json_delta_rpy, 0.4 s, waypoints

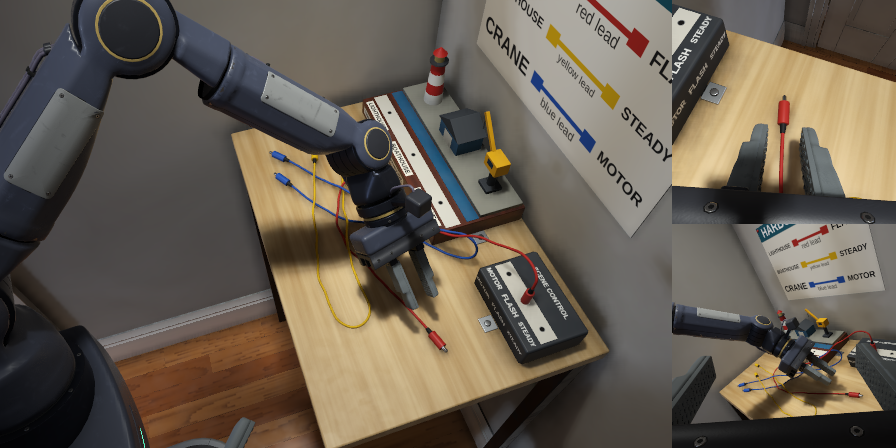R 366 -107 1135, 66 75 -7, 69 -64 -34, 110. L 583 120 869, 16 -68 -71, -97 -23 0, 25. Camera 363 -184 1545, 18 55 -81, 94 -34 -2

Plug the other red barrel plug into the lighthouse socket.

{"right": {"position": {"x": -0.2, "y": -0.1, "z": 0.0}, "rotation": {"roll": 0.0, "pitch": -0.1, "yaw": 0.0}}, "left": {"position": {"x": 8.7, "y": -40.0, "z": -36.8}, "rotation": {"roll": -0.3, "pitch": -0.2, "yaw": 1.4}}}
